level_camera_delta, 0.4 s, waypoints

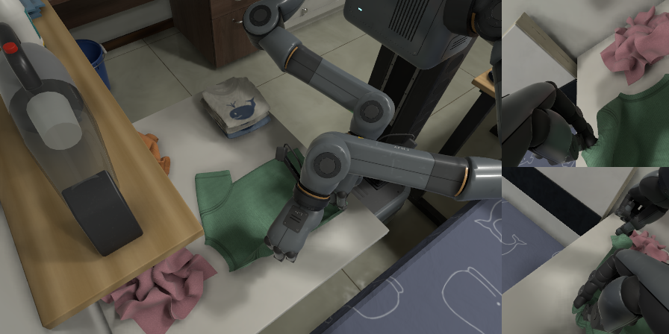R 209 700 390, 11 99 -10, -70 0 -72, 0, tips 9 45 121, 24 49 123, 6 45 64, -14 42 56. L 63 670 271, 4 100 -2, 58 -1 81, 0, tips 9 -52 118, 23 -38 117, 6 -46 63, -14 -42 56. Base. Camera 1496, 0 82 57, 100 0 0

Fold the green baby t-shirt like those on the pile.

R487496520491500491500t509508498i500494497m500499500r500500500 L472496539495515493500t509499501i501495503m500501500r500500501 B500500500
